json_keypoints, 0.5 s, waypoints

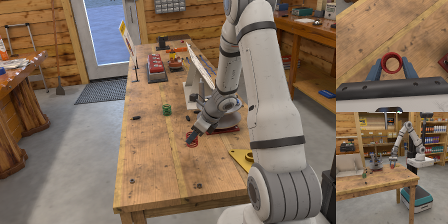R 128 -496 78, 45 -36 -82, -63 -78 0, 45. Base. Camera 314 368 638, -11 -89 -45, -98 16 -9
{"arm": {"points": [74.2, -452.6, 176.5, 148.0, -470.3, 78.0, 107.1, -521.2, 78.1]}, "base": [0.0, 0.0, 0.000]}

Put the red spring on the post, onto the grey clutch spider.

{"arm": {"points": [8.2, -525.8, 343.1, 75.9, -555.1, 244.6, 36.6, -594.0, 244.6]}}
